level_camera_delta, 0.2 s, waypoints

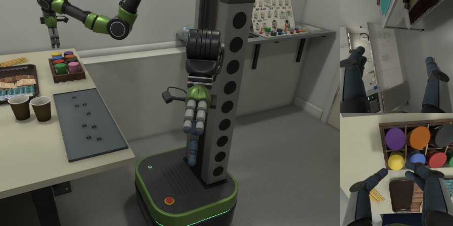R -578 427 1441, 1 100 0, 46 0 -89, 37, tips 0 -28 145, 12 27 146, -12 26 147. L 58 354 487, -14 45 -88, 7 89 45, 126, tips 0 75 145, 12 -74 147, -12 -74 147. Base. Camera 1306, 1 50 87, 100 -3 0

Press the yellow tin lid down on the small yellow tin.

R507490496500500500530t500485500i500515500m500515500 L500500500500500500500 B500500500
